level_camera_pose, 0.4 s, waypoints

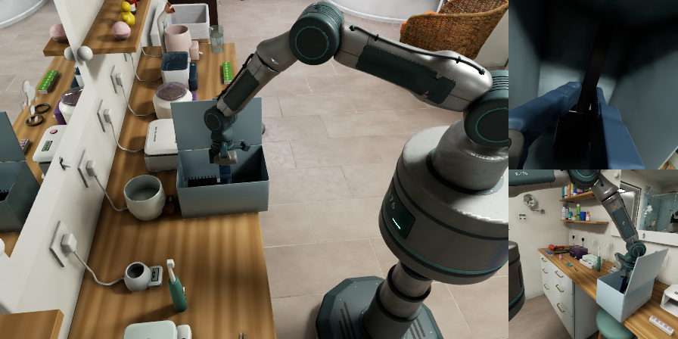R -89 867 815, 2 98 -17, 11 -18 -98, 21. Camera 935, 0 70 72, 100 0 0
R478717454502598483511482402021

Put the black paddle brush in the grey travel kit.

R478727454502599483511483402013
